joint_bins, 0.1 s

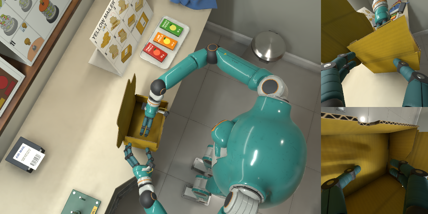R joints 69 40 -62 91 90 -58 -44, 470 27 861, -2 60 -80, -15 79 59, 66, tips 0 -41 144, 12 43 147, -12 43 147. L joints 14 50 -15 117 92 -34 10, 457 147 923, 53 -81 -27, -76 -31 -57, 87, tips 0 53 146, 12 -51 147, -12 -51 147. Torso joints 473. Base. Camera 362 452 2390, 5 -34 -94, -92 -37 9

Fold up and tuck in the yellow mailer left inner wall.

128 128 128 128 128 128 128 184 128 135 129 128 128 128 128 128 128 127 127 129 127 131 128 117 175 128 126 128 128 128 128 128 130 128 128 128 128 128
